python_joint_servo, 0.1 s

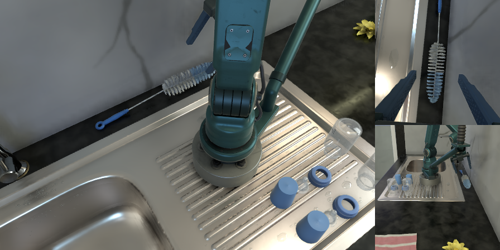R joints 62 6 118 34 61 27, 170 -143 121, 43 24 -87, 88 -34 34, 80. Camera -150 290 546, 40 -46 -79, -79 -61 -5
arm.servo_j([1.075, 0.107, 2.061, 0.599, 1.063, 0.470])
arm.gripper.move(0.080)

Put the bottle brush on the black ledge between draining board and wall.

finish()
